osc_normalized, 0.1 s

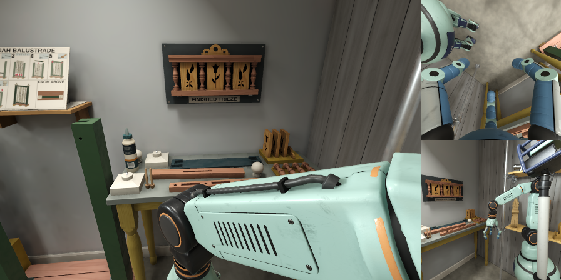R 275 112 141, 0 1 -100, 100 0 0, 86, tips 0 -52 147, 44 26 147, -44 26 147. Base. Head -23 21. Camera 52 174 601, 86 -36 -36, -39 -92 0

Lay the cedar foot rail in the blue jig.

[0.000, 0.000, 0.000, 0.000, 0.000, 0.000, -0.22, 0.000, 0.000, 0.000, 0.000, 0.000, 0.000, 0.000, 0.000, 0.000, 0.064, -0.018, -0.007, 0.000, 0.000]
